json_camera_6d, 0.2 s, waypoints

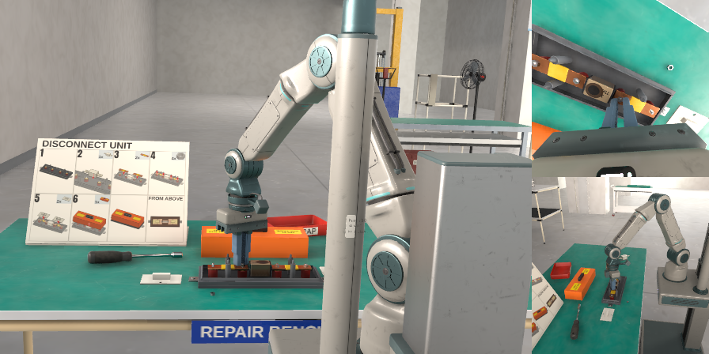R -57 189 1366, -4 98 18, -82 8 -57, 9. Base. Camera 1339, 4 -98 -18
{"arm": {"position": [-0.057, 0.189, 1.366], "rotation": [0.574, 0.169, -0.801, -0.818, 0.075, -0.570], "gripper": 0.009}, "base": [0.000, 0.000, 0.000]}

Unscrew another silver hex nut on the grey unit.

{"arm": {"position": [-0.058, 0.190, 1.363], "rotation": [0.794, 0.138, -0.591, -0.606, 0.124, -0.786], "gripper": 0.000}, "base": [0.000, 0.000, 0.000]}
